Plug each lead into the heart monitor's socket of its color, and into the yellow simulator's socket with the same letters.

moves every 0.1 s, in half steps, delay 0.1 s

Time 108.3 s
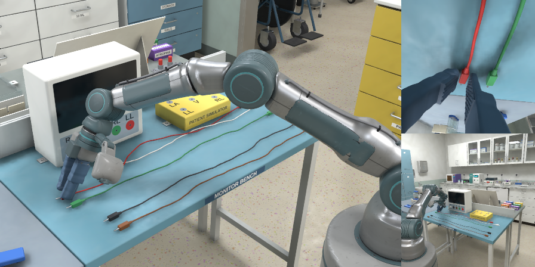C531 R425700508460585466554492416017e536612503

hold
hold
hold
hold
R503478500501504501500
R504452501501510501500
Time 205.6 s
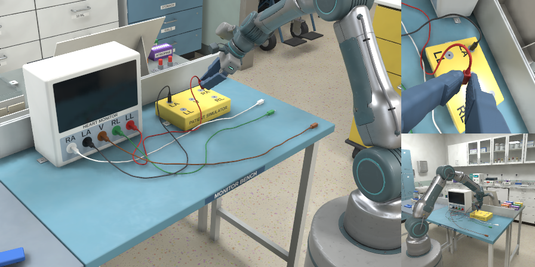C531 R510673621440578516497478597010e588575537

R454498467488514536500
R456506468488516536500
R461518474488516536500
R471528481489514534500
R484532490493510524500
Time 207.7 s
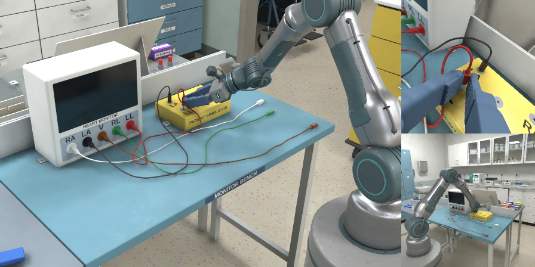C531 R497684613417551521521494598010e583581543

R501510499
R501510499
R501504499
hold
hold
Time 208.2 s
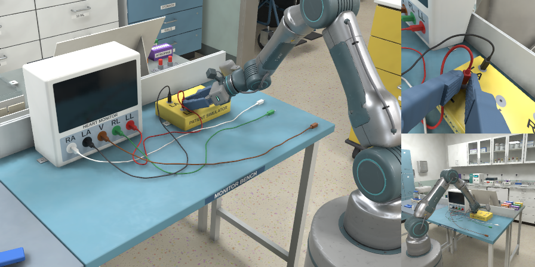C531 R497686613417551521520494598010e582582544

R501500499500500500510
R501500499500500500506
hold
hold
hold
R497492500
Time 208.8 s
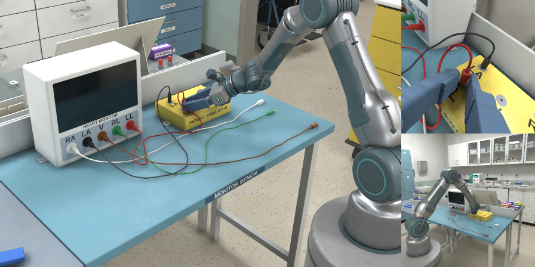C531 R497687613417551521520494598016e582582544

R492486500
R487482499
R489484497
R491490497
R497494497
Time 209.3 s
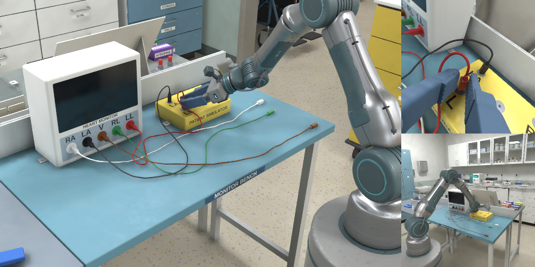C531 R495684613417551521520494598016e582581543

hold
R503498497500500500484
R501498499
hold
hold
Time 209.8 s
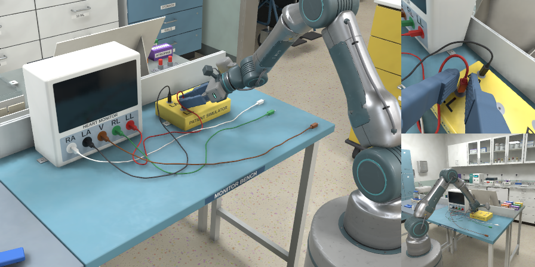C531 R495684613417551521520494598015e582581543

hold
R501500499
R503506497
R503516497
R503526497500500500500
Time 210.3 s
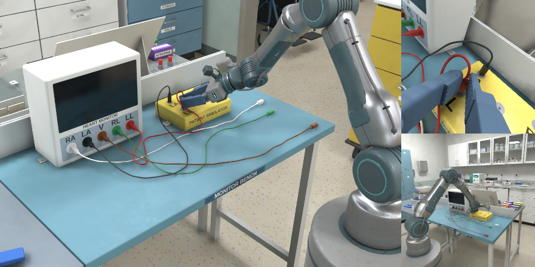C531 R495684613417551521521494598011e581581543

R501526499
R501520499
hold
hold
R500508497500500497500
R501498499500500500500
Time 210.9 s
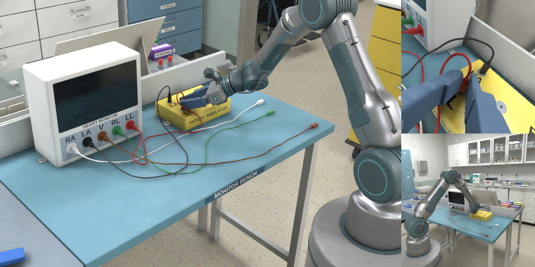C531 R495685613416550521521494598011e581583545

R501496499
hold
hold
R503496497501500501510
R501496499501500501506
hold
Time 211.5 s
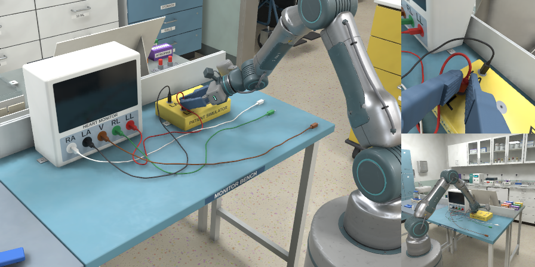C531 R495685613416550521521494598011e581582544

hold
hold
hold
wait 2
R523484494
R547472490501498496500
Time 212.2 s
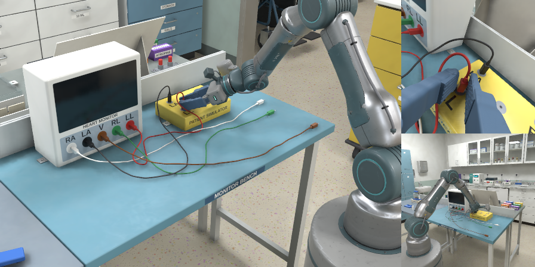C531 R495685613416549521521494598017e581582544

R568466488504494484500
R576472488508488472500
R579482490511486466500
R583492495511486463500
R585500499511486463500
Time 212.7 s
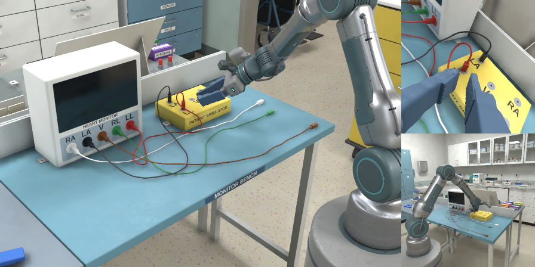C531 R511679611423561518512486598017e590574537

R585504502511486463500
R583506500511486463500
R585506502509484462500
R586504500511484460500
R586504503512486462500
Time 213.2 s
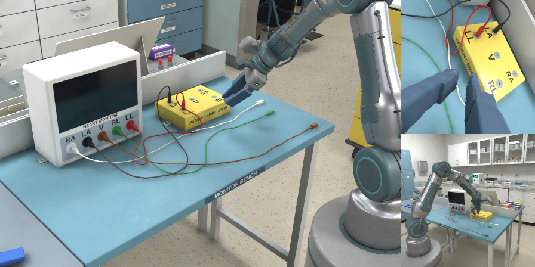C531 R532680611444581516493476597017e597569531

R585504502512486462500
R585504502511486463500
R585504502511486463500
R588504502512486462500
R586502503512486462500
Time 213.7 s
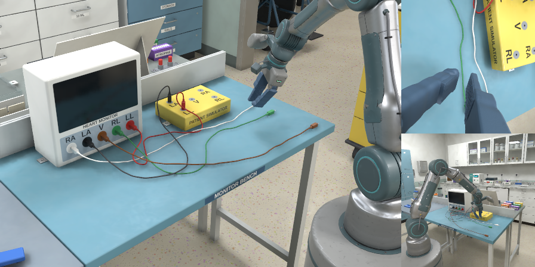C531 R554681611469593519472472592017e600566526

R586500503512486462500
R586502503509486462500
R586500503512486462500
R586500503512486462500
R585500502512486462500
